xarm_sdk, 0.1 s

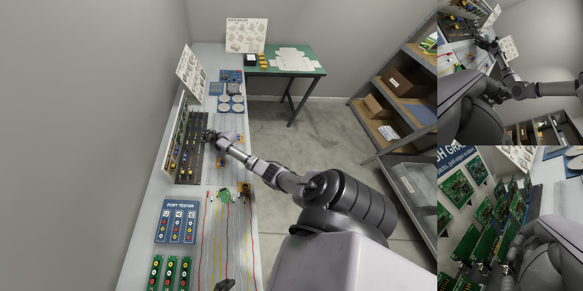R 589 -462 26, 62 55 -56, 54 -82 -22, 9, tips 15 29 109, 22 63 110, 5 44 71, -11 41 63, -27 39 57. L 66 53 235, -60 -77 22, -75 64 19, 96, tips 15 12 123, 26 -105 124, 5 -106 125, -16 -106 122, -40 -102 103. Base. Head -57 57. Camera 198 -59 805, 29 -46 -84, -84 -54 0
right.set_servo_cartesian([589.3, -462.1, 26.1, -158.9, -53.3, 16.1])
right.set_gripper_position(82)
right.move_thumb(15.4, 29.0, 108.9)
right.move_index(22.3, 63.1, 110.0)
right.move_middle(5.0, 43.6, 70.9)
right.move_ring(-11.4, 40.5, 63.4)
right.move_little(-27.3, 38.6, 56.9)
left.set_servo_cartesian([65.6, 53.2, 234.8, 40.7, -73.2, 10.0])
left.set_gripper_position(850)
left.move_thumb(15.1, 12.0, 123.1)
left.move_index(25.9, -105.4, 124.4)
left.move_middle(5.0, -106.2, 125.3)
left.move_ring(-16.1, -106.4, 121.7)
left.move_little(-39.7, -102.0, 103.2)
base.move(0.0, 0.0, 0.0)
head.move(-57.3, 57.2)

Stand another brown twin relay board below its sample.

right.set_servo_cartesian([578.1, -469.4, 34.2, -161.3, -50.8, 18.2])
right.set_gripper_position(85)
right.move_thumb(15.5, 28.4, 108.9)
right.move_index(22.3, 62.8, 110.0)
right.move_middle(5.0, 43.5, 73.7)
right.move_ring(-11.5, 40.2, 65.1)
right.move_little(-27.5, 38.2, 58.2)
left.set_servo_cartesian([65.5, 53.1, 234.8, 40.7, -73.2, 10.0])
left.move_thumb(15.0, 11.9, 123.1)
base.move(0.1, 0.0, 0.0)
